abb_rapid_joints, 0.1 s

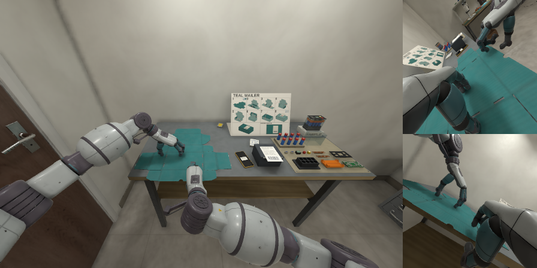R joints 64 27 -68 124 -24 -86 70, 655 34 6, 53 0 -85, 85 0 53, 28, tips 24 24 133, 25 92 135, 8 54 93. L joints 87 40 -54 81 91 -71 -62, 820 176 23, 14 -1 -99, -4 100 -1, 87, tips 20 -4 153, 29 -111 154, 6 -112 154. Torso joints 391. Base. Head 0 34. Camera 236 -1 560, 83 0 -56, 0 -100 0
T_ROB_R: MoveAbsJ [63.5,27.5,-67.7,123.7,-24.0,-85.9,70.4], vmax, fine, tool0;
T_ROB_R: g_MoveTo 28.3;
T_ROB_R: Set_thumb [23.7,24.4,133.3];
T_ROB_R: Set_index [24.6,91.8,135.0];
T_ROB_R: Set_middle [8.4,54.3,92.7];
T_ROB_L: MoveAbsJ [87.4,39.9,-54.3,81.1,91.4,-71.4,-61.8], vmax, fine, tool0;
T_ROB_L: g_MoveTo 87.4;
T_ROB_L: Set_thumb [20.5,-4.0,153.4];
T_ROB_L: Set_index [29.4,-111.4,154.2];
T_ROB_L: Set_middle [5.9,-112.2,154.4];
Set_torso [390.9];
Set_base [0.0,0.0,0.0];
Set_head [-0.1,34.4];

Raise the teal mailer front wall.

T_ROB_R: MoveAbsJ [63.6,27.5,-67.6,123.4,-23.8,-85.7,70.4], vmax, fine, tool0;
T_ROB_R: g_MoveTo 28.2;
T_ROB_R: Set_thumb [23.9,23.5,133.7];
T_ROB_R: Set_index [24.4,92.1,134.2];
T_ROB_R: Set_middle [8.3,54.3,92.5];
T_ROB_L: MoveAbsJ [86.7,39.6,-54.2,80.2,91.8,-70.9,-63.0], vmax, fine, tool0;
T_ROB_L: g_MoveTo 87.1;
T_ROB_L: Set_thumb [23.2,-4.8,153.8];
T_ROB_L: Set_index [31.1,-112.1,154.6];
T_ROB_L: Set_middle [5.9,-112.1,154.5];
Set_head [-0.2,34.5];
